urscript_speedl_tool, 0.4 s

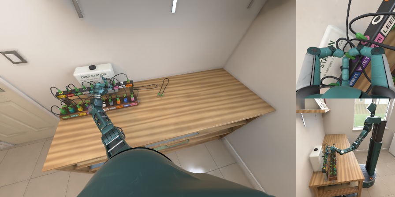R -327 514 594, 7 20 98, 3 98 -21, 15, tips 0 -14 133, 15 9 136, -14 8 136. Base. Camera 709, 0 77 64, 100 0 0

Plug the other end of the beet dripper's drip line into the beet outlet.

speedl(in_tool([0.000, 0.000, 0.000, 0.00, 0.00, 0.00]), a=5)
rq_move(201)
set_thumb([0.000, -0.012, 0.006])
set_index([0.002, 0.001, -0.002])
set_middle([-0.006, 0.003, -0.003])
set_base([0.000, 0.000, 0.000])
